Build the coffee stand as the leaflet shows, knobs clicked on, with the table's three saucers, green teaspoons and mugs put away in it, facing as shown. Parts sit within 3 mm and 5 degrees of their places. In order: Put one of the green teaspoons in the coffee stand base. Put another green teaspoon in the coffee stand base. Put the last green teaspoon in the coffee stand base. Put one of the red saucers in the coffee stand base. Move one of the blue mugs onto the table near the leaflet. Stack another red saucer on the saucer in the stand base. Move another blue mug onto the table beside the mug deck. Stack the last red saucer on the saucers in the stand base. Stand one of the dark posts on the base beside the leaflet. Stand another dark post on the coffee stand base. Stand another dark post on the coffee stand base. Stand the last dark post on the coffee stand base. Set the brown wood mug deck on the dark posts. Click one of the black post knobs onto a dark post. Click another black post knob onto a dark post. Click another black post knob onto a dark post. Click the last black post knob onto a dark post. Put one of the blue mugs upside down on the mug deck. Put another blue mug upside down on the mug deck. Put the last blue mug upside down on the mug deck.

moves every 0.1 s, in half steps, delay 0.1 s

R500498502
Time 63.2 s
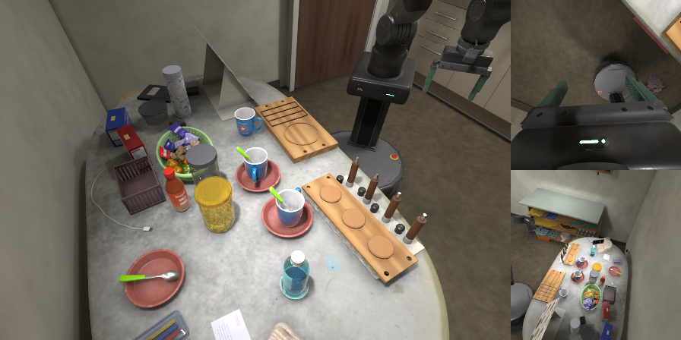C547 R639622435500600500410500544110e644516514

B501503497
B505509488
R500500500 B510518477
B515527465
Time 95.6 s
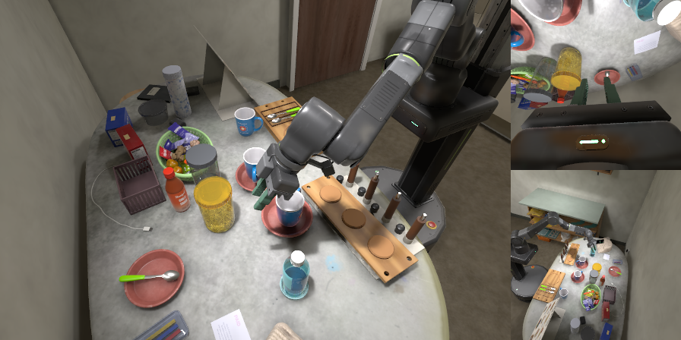C547 R493630346452588495510500400029e588545401

B548493501
B554492501
B559491500
B562490500
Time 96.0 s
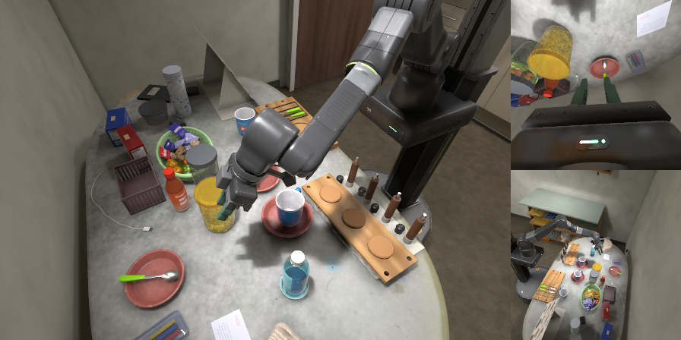C547 R470631339452588495510500401029e565545395

B564490501
B565491501
B563491501
B560491501
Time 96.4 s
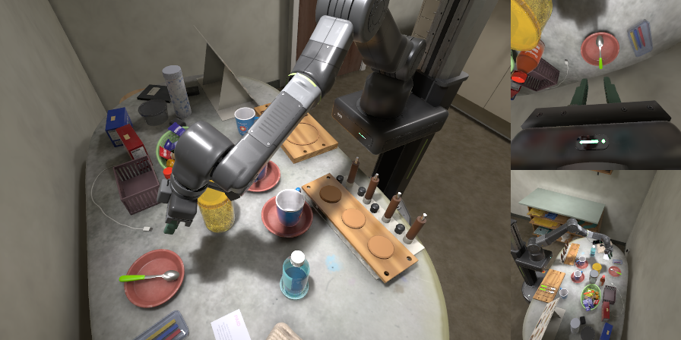C547 R442631331452588495510500401029e537545387

B556491501
B550492500
B542494500
B533495500
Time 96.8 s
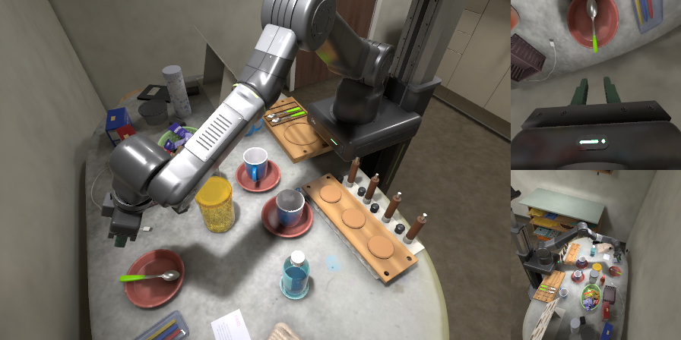C547 R421631325452588495510500401029e516544382

B524496501
B514498501
hold
hold
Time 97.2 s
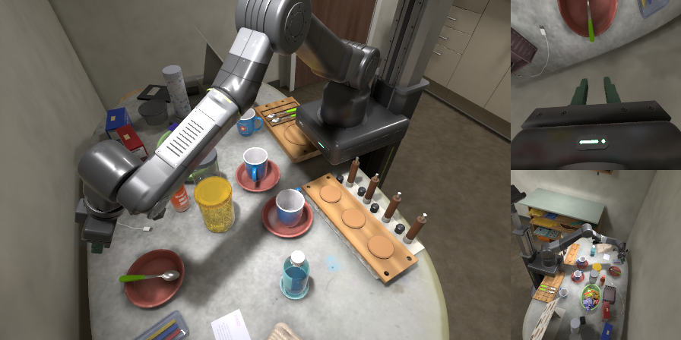C547 R414631323452588495511500401029e509544380

hold
hold
R500518504
R506536506
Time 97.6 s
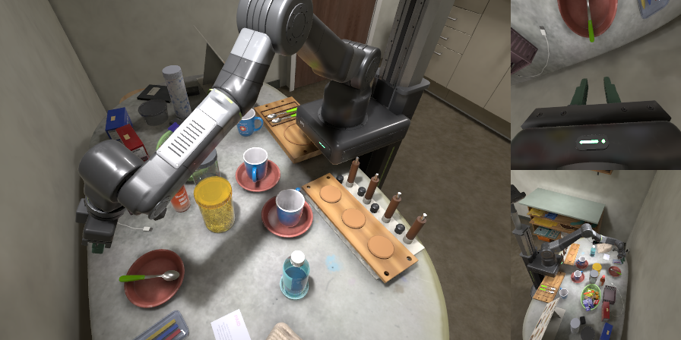C547 R415632323452588495511500401029e509545379

R508562505
R511582507
R511596509
R511600509
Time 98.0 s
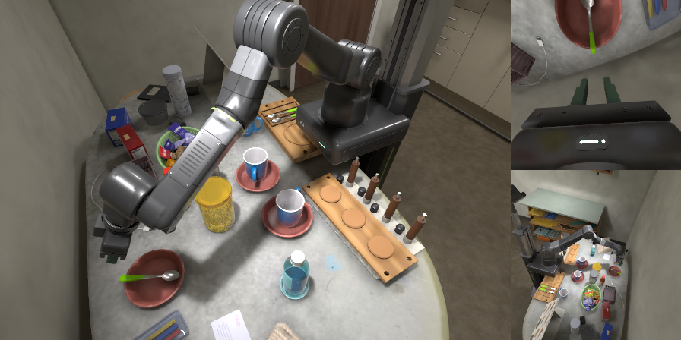C547 R417649324452588495510500401029e507551376

R505596508
R498586506
R494562504
R492538503
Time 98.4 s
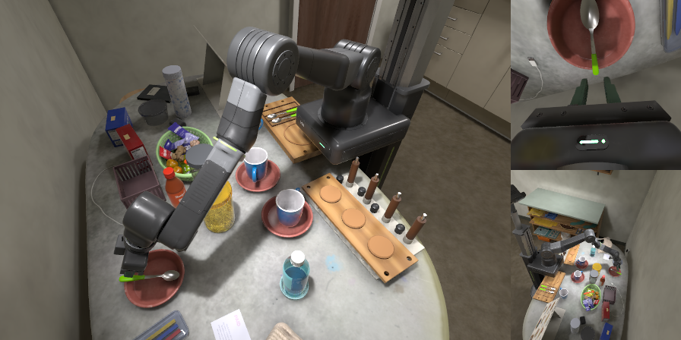C547 R416668325452588495511500401029e503562373

R494516502
hold
hold
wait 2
R492512501500502498500
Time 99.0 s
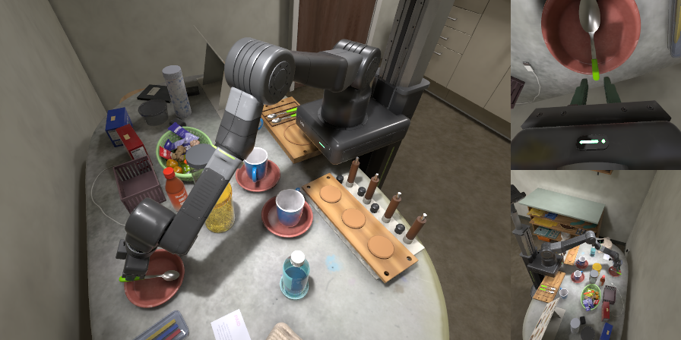C547 R416671325452588495511500401029e502564373

R482528499500502496500
R478538500
R480538502500500498500
R484530501
